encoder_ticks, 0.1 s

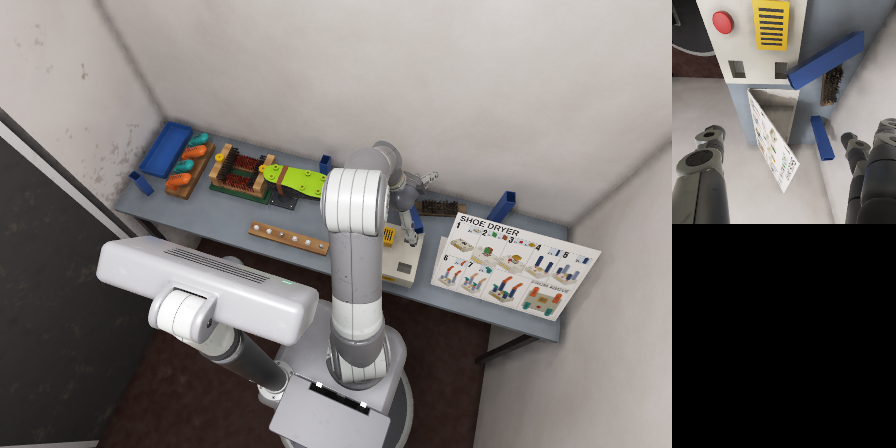R joints -32 22 -20 120 -46 50 20, 534 -17 275, 13 -47 -87, 99 11 8, 152, tips 0 -92 176, 30 122 160, 0 90 178, -30 125 157. Torso joints 862. Base. Camera -91 -16 1368, 41 18 -90, 38 -92 -1
1684,2296,1820,3414,1523,2621,2274,152,0,-92,176,30,122,160,0,90,178,-30,125,157,862,0,0,2048

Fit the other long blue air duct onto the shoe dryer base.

1684,2296,1820,3414,1523,2621,2273,152,0,-93,176,30,126,156,0,91,178,-30,125,157,862,0,0,2048
